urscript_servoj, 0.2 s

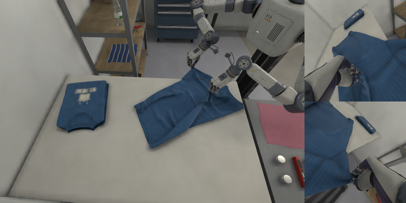R joints 67 52 -87 126 33 -84 88, 488 -185 841, -1 0 -100, 98 -19 -1, 1, tips 16 36 124, 22 53 126, 6 53 126, -12 47 122, -27 49 110. L joints 58 34 -65 114 37 -86 58, 536 76 886, -1 0 -100, -98 19 1, 0, tips 13 -41 125, 23 -52 126, 4 -51 126, -12 -47 121, -28 -49 110. Torso joints 652. Base. Camera 1121 407 1641, -24 -48 -84, -88 48 -2
servoj([1.1715, 0.9109, -1.5159, 2.1941, 0.5787, -1.4599, 1.5421]) # right
rq_move(252) # right
set_thumb([0.016, 0.036, 0.124]) # right
set_index([0.022, 0.053, 0.126]) # right
set_middle([0.006, 0.053, 0.126]) # right
set_ring([-0.012, 0.047, 0.122]) # right
set_little([-0.027, 0.049, 0.110]) # right
servoj([1.0195, 0.5921, -1.1414, 1.9969, 0.6386, -1.5022, 1.0105]) # left
rq_move(255) # left
set_thumb([0.013, -0.041, 0.125]) # left
set_index([0.023, -0.052, 0.126]) # left
set_middle([0.004, -0.051, 0.126]) # left
set_ring([-0.012, -0.047, 0.121]) # left
set_little([-0.028, -0.049, 0.110]) # left
set_torso([0.652])
set_base([0.000, 0.000, 0.0000])

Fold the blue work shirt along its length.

rq_move(255) # right
set_thumb([0.021, 0.076, 0.102]) # right
set_index([0.018, 0.028, 0.114]) # right
set_middle([0.005, 0.040, 0.119]) # right
servoj([1.0004, 0.5841, -1.1545, 1.9894, 0.6114, -1.4873, 1.0180]) # left
set_thumb([0.020, -0.082, 0.101]) # left
set_index([0.018, -0.026, 0.113]) # left
set_middle([0.005, -0.038, 0.119]) # left
set_little([-0.028, -0.050, 0.110]) # left
